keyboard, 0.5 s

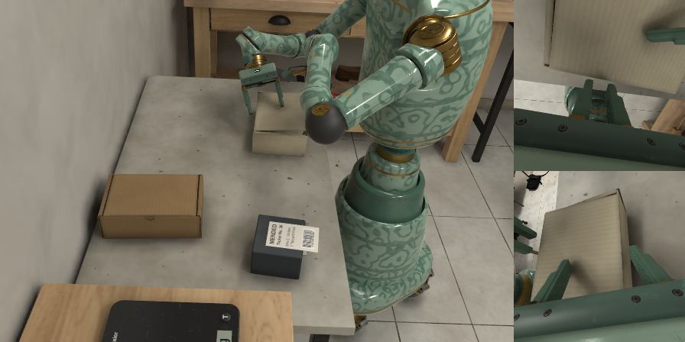R 64 826 1331, 25 66 -71, -96 25 -11, 86. L 191 801 1277, -2 99 13, 2 -13 99, 20. Base. Camera 911, 3 63 78, 100 -5 0

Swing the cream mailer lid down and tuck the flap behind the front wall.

R> d2 f3 j6 x1 L> a49 s115 k10 e16 j12 z4
